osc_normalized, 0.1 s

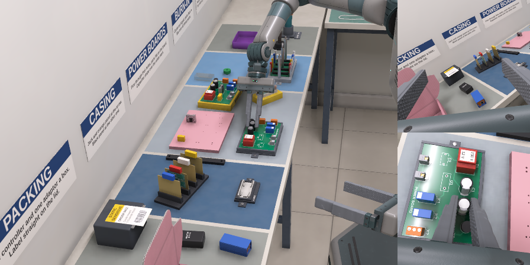R 575 -116 802, 11 56 -82, 98 -18 0, 20. L 379 593 1038, 82 -57 -7, -57 -77 -29, 128. Base. Camera 549 1652 1871, 11 -84 -53, -99 -8 -7

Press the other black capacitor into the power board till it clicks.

[0.002, 0.000, 0.024, 0.000, 0.000, 0.000, 1.00, 0.003, 0.001, -0.002, 0.000, 0.000, 0.000, -1.00, 0.000, 0.000, 0.000]
